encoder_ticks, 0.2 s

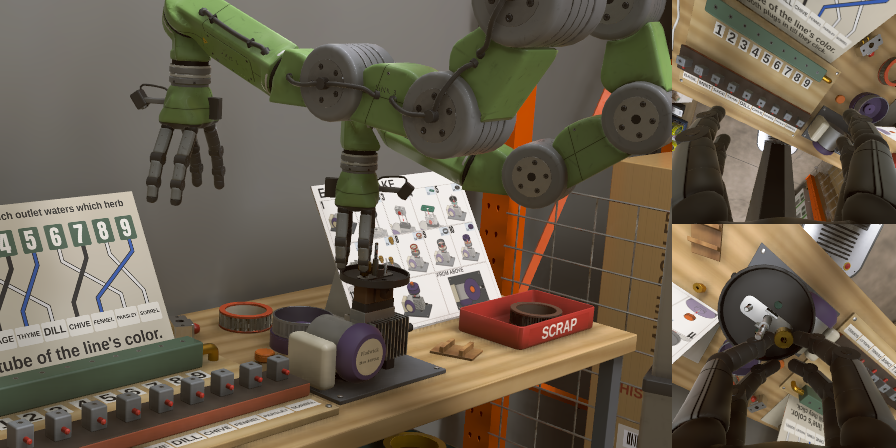R joints 1 -18 61 67 125 142 14, 471 -206 193, 0 0 -100, -33 94 0, 16, tips 18 -16 147, 18 16 147, -18 12 146, -18 -12 147. L joints -15 34 51 25 125 142 -122, 628 51 332, 0 0 -100, 14 -99 0, 126, tips 18 74 147, 18 -74 147, -18 -74 147, -18 74 147. Torso joints 847. Base. Camera -265 1408 635, 42 -88 -21, -90 -44 5
2062,1842,2746,2807,3469,3662,2210,16,18,-16,147,18,16,147,-18,12,146,-18,-12,147,1876,2433,2628,2335,3465,3659,660,126,18,74,147,18,-74,147,-18,-74,147,-18,74,147,847,0,0,2048

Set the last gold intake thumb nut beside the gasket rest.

2052,1801,2809,2768,3496,3621,2028,0,18,-4,142,18,-1,140,-18,-1,140,-18,3,140,1876,2432,2630,2335,3464,3661,659,126,18,74,147,18,-74,147,-18,-74,147,-18,74,147,848,0,0,2048
